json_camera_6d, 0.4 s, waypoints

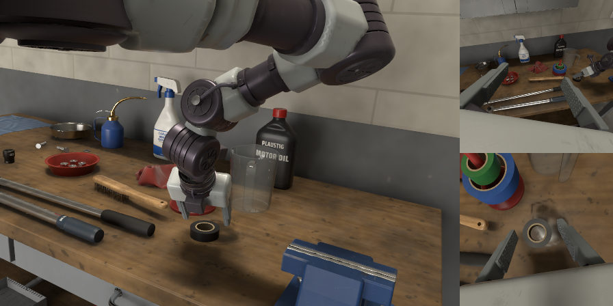R -48 132 802, 6 61 79, 98 12 -17, 77. L -454 -152 617, 55 2 84, 71 53 -47, 104. Camera 394, 7 -96 -28
{"right": {"position": [-0.048, 0.132, 0.802], "rotation": [0.204, -0.780, 0.592, 0.977, 0.124, -0.174], "gripper": 0.077}, "left": {"position": [-0.454, -0.152, 0.617], "rotation": [0.450, -0.850, -0.273, 0.707, 0.526, -0.472], "gripper": 0.104}}

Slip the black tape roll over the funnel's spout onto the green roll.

{"right": {"position": [-0.051, 0.153, 0.814], "rotation": [0.203, -0.780, 0.592, 0.977, 0.124, -0.172], "gripper": 0.077}, "left": {"position": [-0.454, -0.152, 0.617], "rotation": [0.449, -0.850, -0.275, 0.708, 0.526, -0.472], "gripper": 0.104}}
